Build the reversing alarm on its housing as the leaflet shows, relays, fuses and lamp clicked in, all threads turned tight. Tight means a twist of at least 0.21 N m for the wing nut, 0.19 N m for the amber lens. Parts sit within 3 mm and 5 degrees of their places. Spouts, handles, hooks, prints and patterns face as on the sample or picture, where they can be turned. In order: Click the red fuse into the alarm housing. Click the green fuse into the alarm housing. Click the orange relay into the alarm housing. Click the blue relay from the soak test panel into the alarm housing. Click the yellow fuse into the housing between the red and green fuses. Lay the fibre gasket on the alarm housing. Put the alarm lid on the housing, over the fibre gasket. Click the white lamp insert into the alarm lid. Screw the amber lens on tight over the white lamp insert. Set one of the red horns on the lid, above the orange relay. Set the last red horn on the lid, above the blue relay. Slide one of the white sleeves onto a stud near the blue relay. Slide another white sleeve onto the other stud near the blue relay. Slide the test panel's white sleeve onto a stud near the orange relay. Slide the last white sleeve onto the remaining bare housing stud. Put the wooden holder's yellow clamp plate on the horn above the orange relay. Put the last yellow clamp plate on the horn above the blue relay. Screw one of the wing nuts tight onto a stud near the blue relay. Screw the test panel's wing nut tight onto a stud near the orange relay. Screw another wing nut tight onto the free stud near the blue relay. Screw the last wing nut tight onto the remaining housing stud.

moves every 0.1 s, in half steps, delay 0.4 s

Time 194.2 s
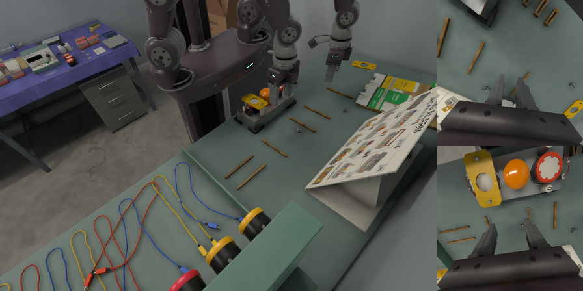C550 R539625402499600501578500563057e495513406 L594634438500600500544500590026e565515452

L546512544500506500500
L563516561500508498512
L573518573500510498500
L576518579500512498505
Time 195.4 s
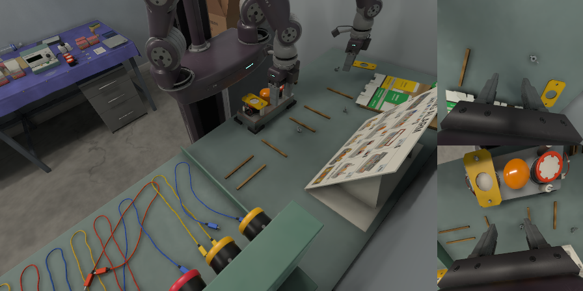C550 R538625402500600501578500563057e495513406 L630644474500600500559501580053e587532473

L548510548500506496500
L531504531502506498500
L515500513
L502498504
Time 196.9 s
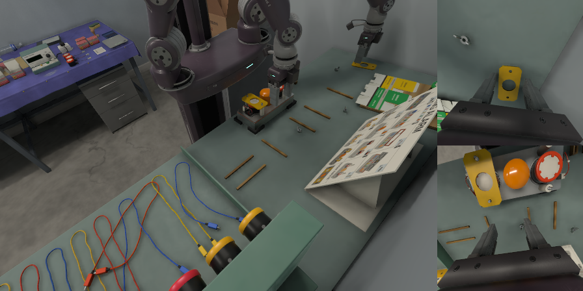C550 R538625402499600500578500563057e495513406 L651650494500600500567500574057e596550485

L494518502500486500500
L492526504500486498500
L494526502500492498500
L496520500500496500500
L496508500
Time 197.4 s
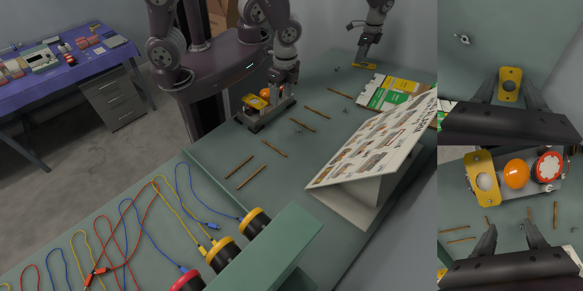C550 R538625402500600500578500563057e495513406 L651652494500600500563500577057e596551485

hold
hold
L496498500500500500460
L496498500500500500460
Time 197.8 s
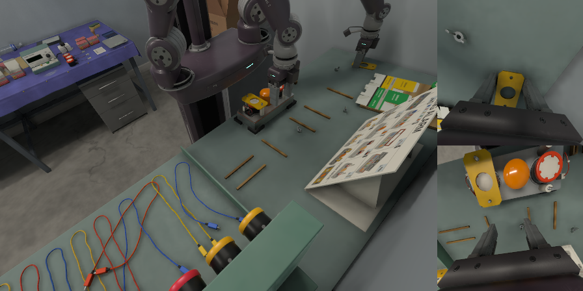C550 R538625402500600500578500563057e495513406 L650656495501600500560499580057e597554485

L496498500500500500460
L498498500500500500490
L498498500500500500490
L498498500500500500490
hold
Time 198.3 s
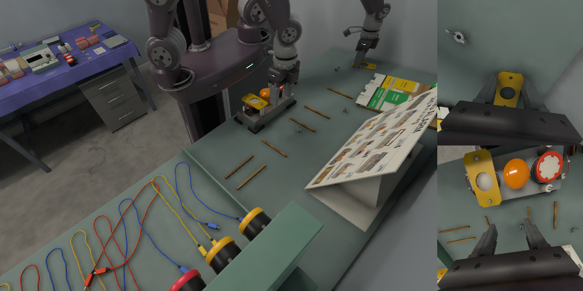C550 R538625402500600500578500563057e495513406 L650656495500600500560499580051e597554485

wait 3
L496480500
L494462498
L479444485500504500500
L460432468500510500500
L444426453500514500500
L433426443498516500500
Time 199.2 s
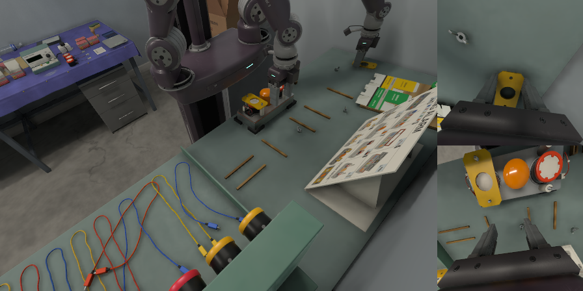C550 R538625402499600500578500563057e495513406 L650653495500600500560499580051e596551485

L429428439498516502500
L429430441500516502500
L433436445500516502500
L442444453498514502500
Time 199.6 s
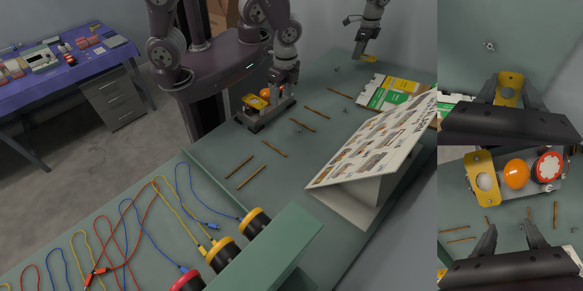C550 R538625402499600500578500563057e495513406 L639638485502600500567498574051e588533479

L456460464498510502500
L473474477
L485486489500502500500
L494494496500502500500
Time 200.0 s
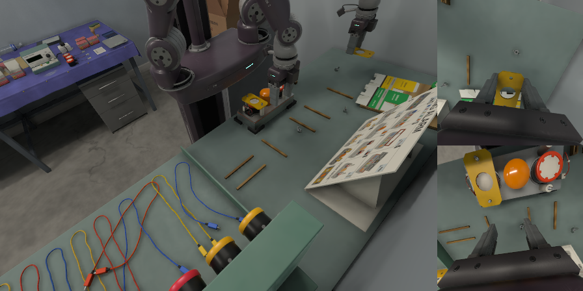C550 R538625402499600500578500563057e495513406 L626624473502600500575499566051e575518472

hold
hold
hold
B498495500
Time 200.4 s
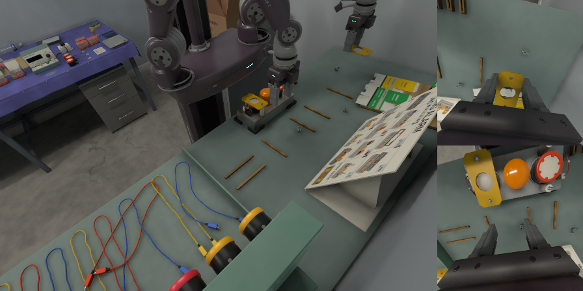C550 R538625402499600500578500563057e495513406 L622621470501600500577499564051e572515471

B495486500
B491476500
L490492498 B487466500
B484458500
B482451500
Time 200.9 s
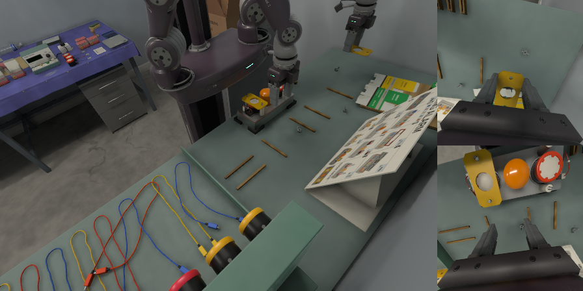C550 R537625402499600500578500563057e492513405 L621622470500600500577500564051e569515470

B480446500
B478442500
B477439500
B477438500
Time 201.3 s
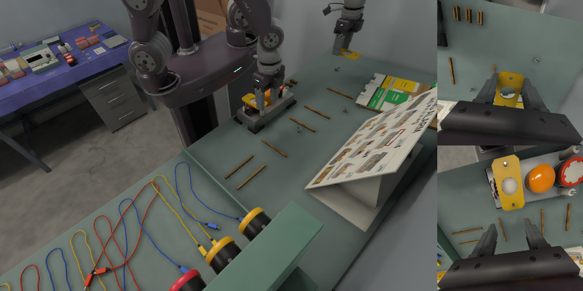C550 R520625396499600500578500563057e474513398 L604621464501600500577499564051e551514463

B477439500
B477441500
B479445500
B482450500
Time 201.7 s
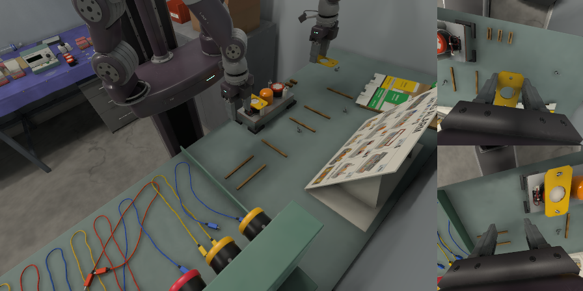C550 R494625386499600500578500563057e448513389 L578621455501600500577499564051e525515454

B484457500
B487465500
B490473500
B494483500
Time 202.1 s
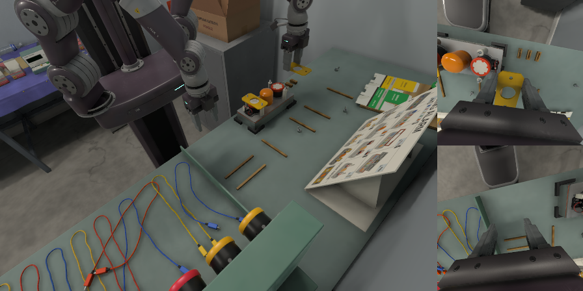C550 R468625377500600500578500563057e423513380 L552621446501600500577499564051e500515445

hold
hold
hold
hold
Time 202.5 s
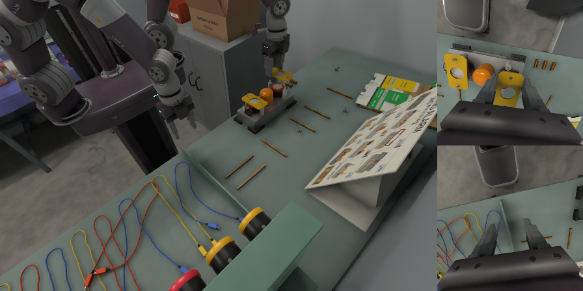C550 R454625372500600501578500563057e411513376 L538621440501600500577499564051e488515441

hold
hold
R496498500 L496510500
L500524500
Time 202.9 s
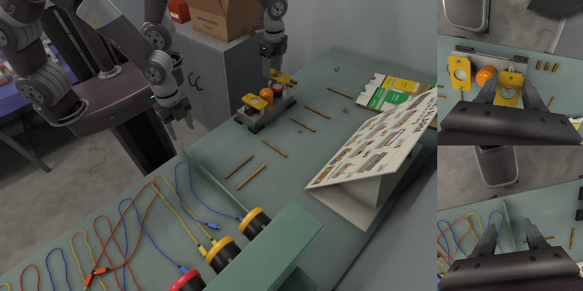C550 R454625372499600500578500563057e411513376 L538622440501600500577500564051e488515441

L502530500
L500530500
L498520500
L496510498
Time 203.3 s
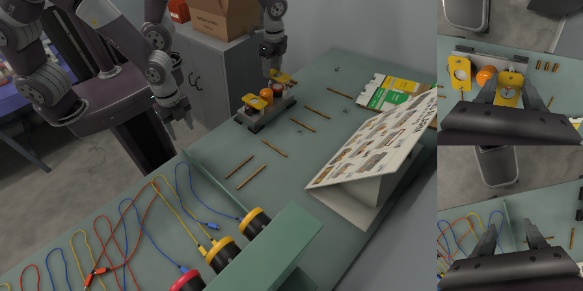C550 R453625372500600500578500563057e411513376 L537623440501600500577499564051e489516441

L496508500
L498508500
hold
hold
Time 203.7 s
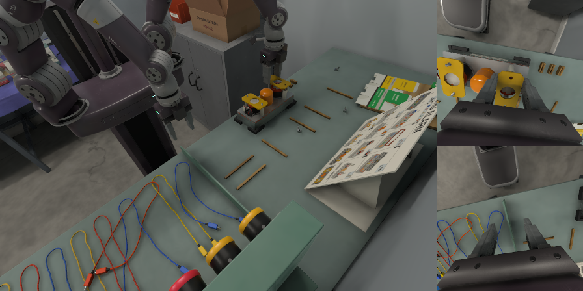C550 R454625372499600500578500563057e410513376 L538629440501600500577499564051e492519441

hold
L498496500
L498488500
L498490500
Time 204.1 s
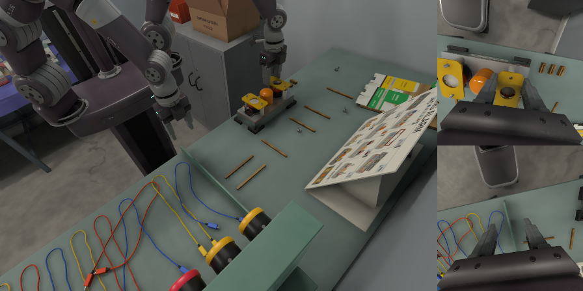C550 R453625372500600500578500563057e411513376 L538630440501600500577499564051e492520441

L496500498
L496508498
L498508500
hold
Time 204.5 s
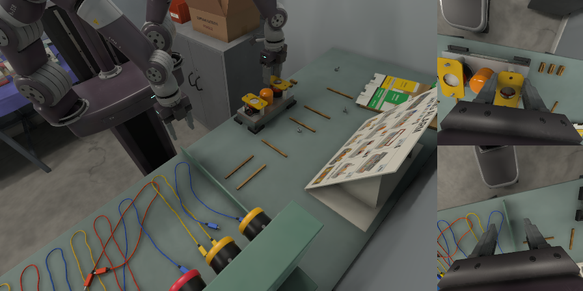C550 R454625372499600500578500563057e411513376 L538629440501600500577499564051e491519441

hold
L498494500
L498480500
L498466500
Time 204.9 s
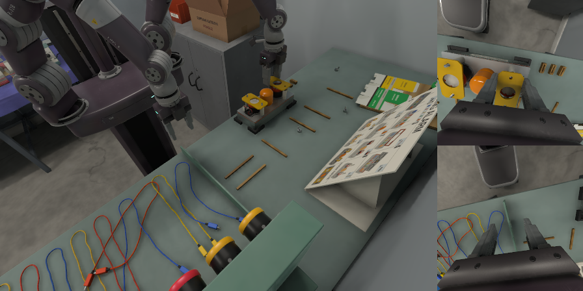C550 R453625372500600500578500563057e411513376 L538630440501600500577499564051e492520441

L494462500
L496466500
L496474500
L498484500
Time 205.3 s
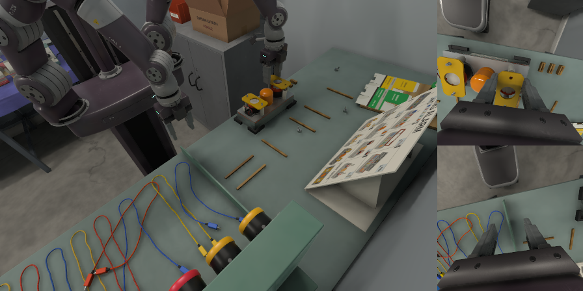C550 R454625372499600500578500563057e411513376 L538626440501600500577499564051e490517441

hold
hold
hold
L498510500
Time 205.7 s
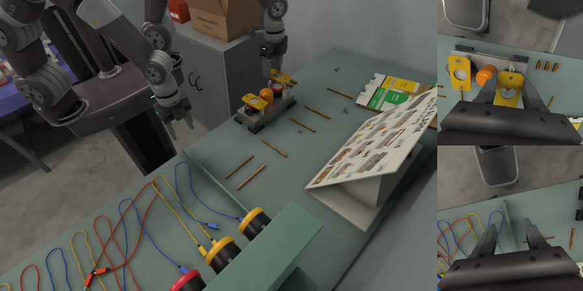C550 R454625372499600500578500563057e411513376 L538621440501600500577499564051e488515441

L500524502
L500530502
L500532502
L498524500
L498514500
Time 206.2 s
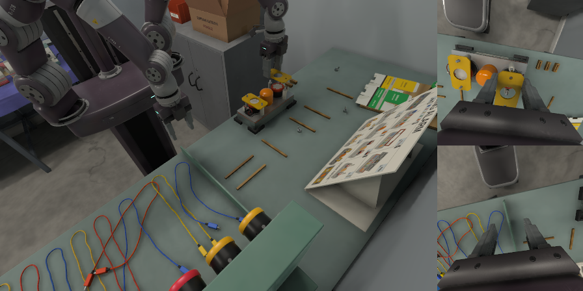C550 R454625372500600500578500563057e411513376 L538623440501600500577499564051e489516441

L498508500498500500500
L498506500
hold
L496500500
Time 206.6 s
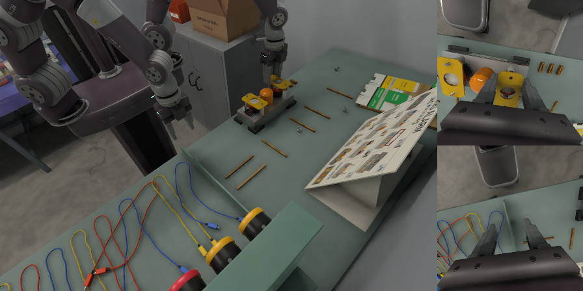C550 R454625372499600500578500563057e410513376 L538629440501600500577499564051e492520441

L496498500
hold
hold
hold
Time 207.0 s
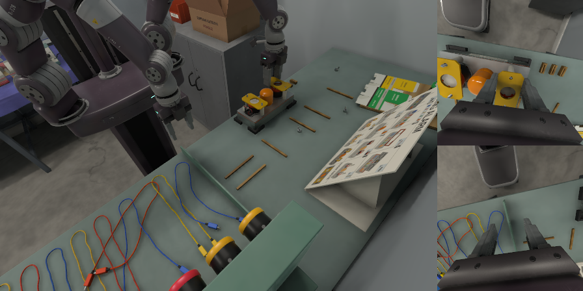C550 R454625372499600500578500563057e410513376 L539631440500600499577500564051e493520441

L498502500
L498506500
L498508500
L498508500
hold
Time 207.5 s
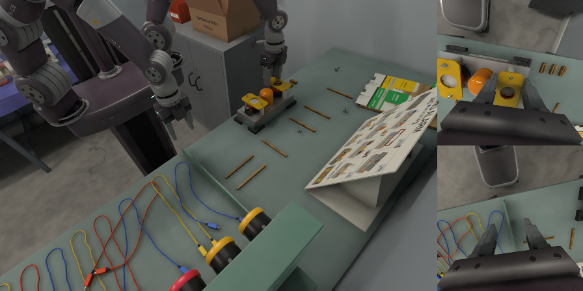C550 R454625372500600500578500563057e411513376 L538631440500600499577500564051e493521441

L496500500
hold
hold
L496500500500500500510
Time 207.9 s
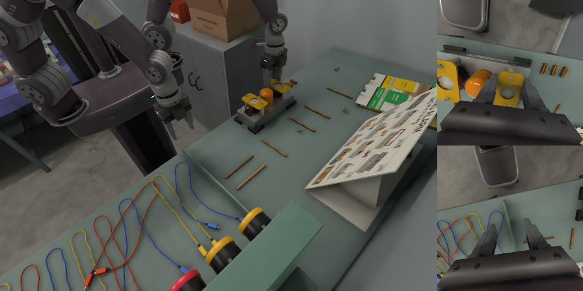C550 R454625372500600500578500563057e411513376 L539633440501600499577500564051e494522441

L496500500500500500506
hold
hold
hold
hold
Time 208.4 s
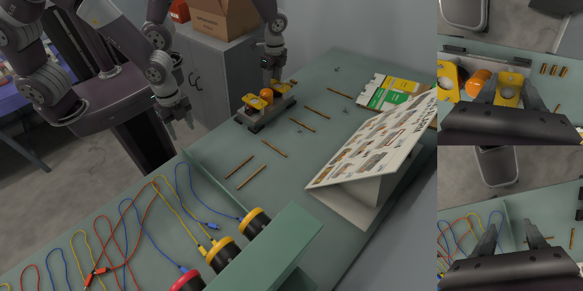C550 R454625372499600500578500563057e411513376 L538633440501600500577500564057e494522441

L498480500
L498462498500498500500
L500456492500486500500
L505460482500468500495
L512478465500442500500
L518494451500420500496
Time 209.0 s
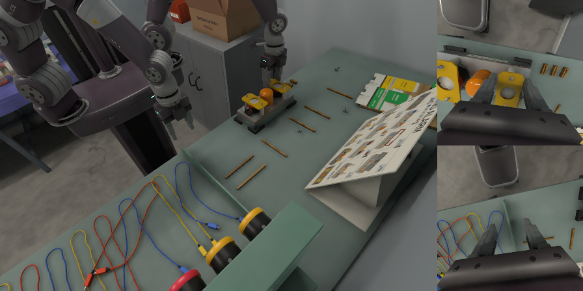C550 R454625372499600500578500563057e411513376 L539631440501600499577500564057e492520441

L519502443500408500500
L519504443500406500496
L519504443500406500500
L519502443500406498497
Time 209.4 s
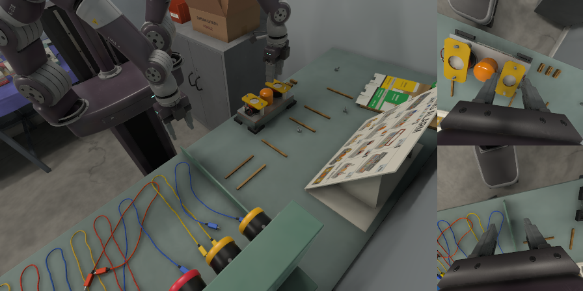C550 R454625372500600500578500563057e410513376 L541624434501600500552500586048e491518437

L519504443500404498500
L519510443498406498496
L521522443498406498500
L519536445500404500496
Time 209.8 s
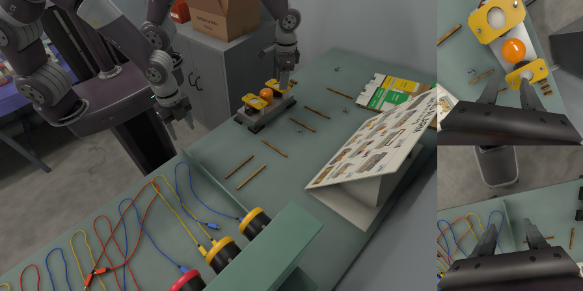C550 R454625372500600500578500563057e410513376 L546626422501600501483499598041e495522430

L519548443500404500500
L519552443498406498497
L519552445498408496500
L518548449500412498500
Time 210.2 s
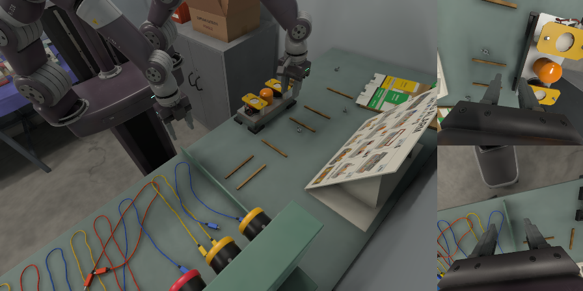C550 R454625372500600500578500563057e410513376 L551630409500600501422499562033e500530423

L514538459500430498500
L509528472500454498500
L503512486498476498500
L500502498498492498497
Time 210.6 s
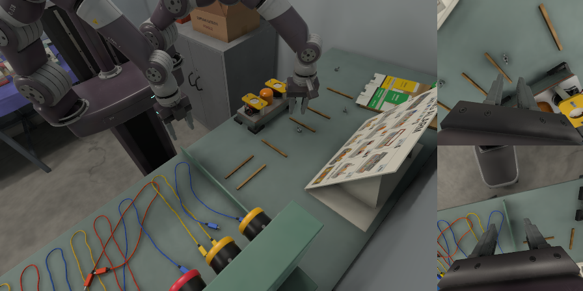C550 R454625372500600500578500563057e410513376 L556641396500600501400500496030e505543415

L498498502500500498497
hold
hold
hold
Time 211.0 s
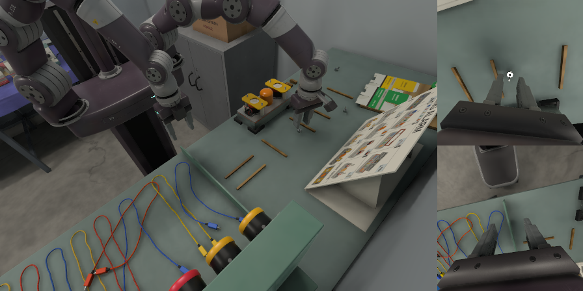C550 R454625372500600500578500563057e410513376 L558647391500600501406500466030e506548413

L496508500
L494520502498502500500
L496528502
L498530500
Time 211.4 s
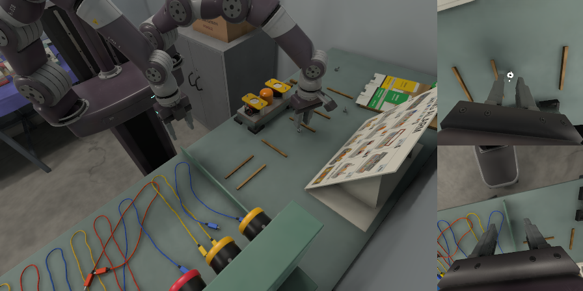C550 R454625372499600500578500563057e410513376 L558647391500600501406500467027e506548413

L496526500
L496520500
L498510500
hold
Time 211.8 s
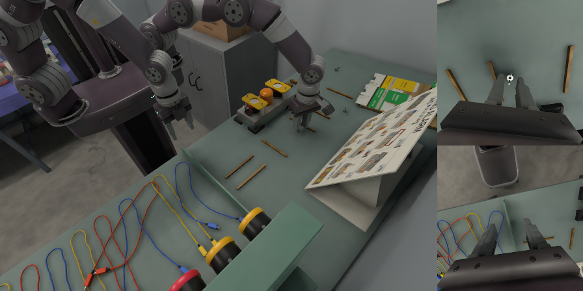C550 R454625372500600500578500563057e410513376 L558653392500600500405500468027e507552413

hold
L496496500500500498473
hold
hold
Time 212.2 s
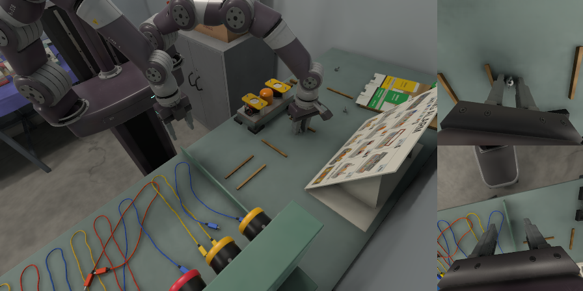C550 R454625372500600500578500563057e410513376 L558656391500600500405500468027e508554412

L498498500
hold
hold
hold
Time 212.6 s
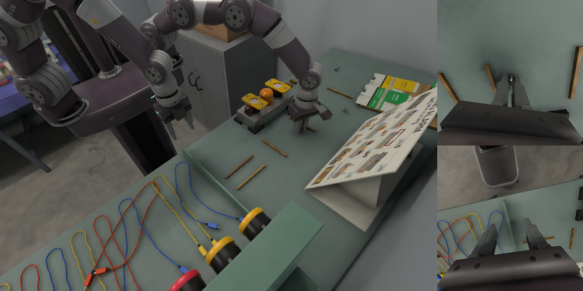C550 R454625372500600500578500563057e410513376 L557656391501600500405501468013e508554412

L498482500
L496464504
L489446519500490500500
L482434535500480502500
L475430555500468502500
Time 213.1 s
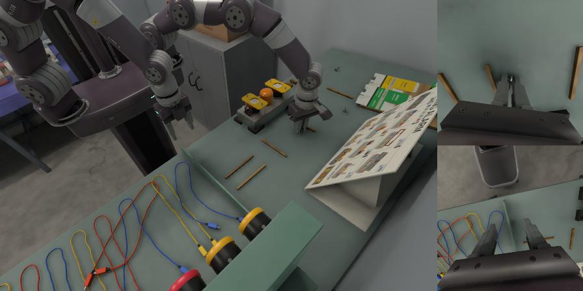C550 R454625372499600500578500563057e410513376 L557656391501600500405501468013e507553412

L469430572502460502500
L466432580502456502500
L464434582502454500500
L462440586502450502500
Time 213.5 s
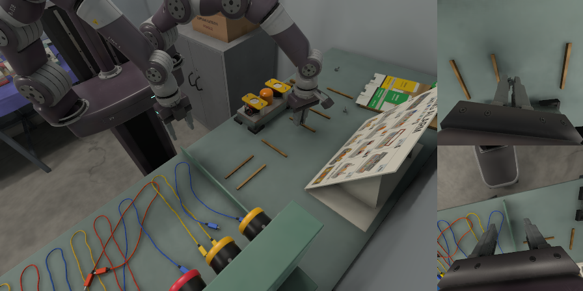C550 R454625372499600501578500563057e410513376 L555644397501600500409501458013e504540418

L460448590500448502500
L460458594500446502500
L460466594502446502500
L464474584502452502500
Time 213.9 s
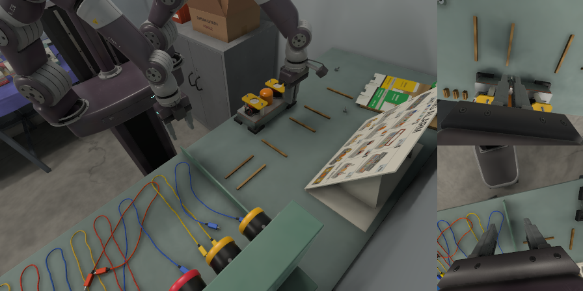C550 R454625372499600501578500563057e410513376 L548629414501600500428501430013e496524428

L467482572502460502500
L478498545502474500500
L489514521502488500500
L496512506
